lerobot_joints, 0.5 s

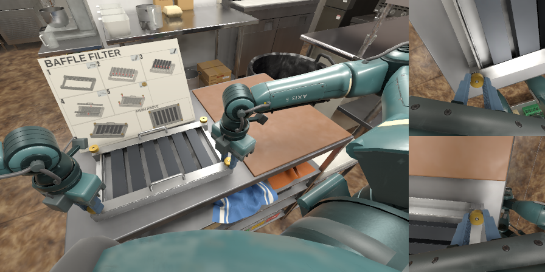R joints 91 68 -108 129 -100 77 142, 338 -261 54, 0 0 -100, -98 -18 0, 24. L joints 93 33 -106 113 -93 76 -142, 390 101 59, 0 0 -100, -66 -75 0, 24. Torso joints 410. Base. Head -30 46. Camera 99 -40 489, 60 -35 -72, -50 -87 0
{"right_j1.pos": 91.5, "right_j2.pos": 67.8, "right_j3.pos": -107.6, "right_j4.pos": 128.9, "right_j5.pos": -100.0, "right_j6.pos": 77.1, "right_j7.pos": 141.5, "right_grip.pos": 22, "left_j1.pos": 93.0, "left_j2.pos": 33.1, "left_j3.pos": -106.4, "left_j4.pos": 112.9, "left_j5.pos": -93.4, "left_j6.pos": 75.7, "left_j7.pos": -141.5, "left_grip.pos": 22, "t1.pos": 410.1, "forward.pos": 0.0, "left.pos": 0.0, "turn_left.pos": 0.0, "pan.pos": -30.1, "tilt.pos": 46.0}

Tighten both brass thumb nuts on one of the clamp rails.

{"right_j1.pos": 91.1, "right_j2.pos": 68.0, "right_j3.pos": -107.3, "right_j4.pos": 129.4, "right_j5.pos": -100.7, "right_j6.pos": 77.2, "right_j7.pos": 117.1, "right_grip.pos": 36, "left_j1.pos": 92.0, "left_j2.pos": 33.7, "left_j3.pos": -105.3, "left_j4.pos": 113.0, "left_j5.pos": -93.6, "left_j6.pos": 76.0, "left_j7.pos": -116.7, "left_grip.pos": 36, "t1.pos": 410.1, "forward.pos": 0.0, "left.pos": 0.0, "turn_left.pos": 0.0, "pan.pos": -30.0, "tilt.pos": 46.0}
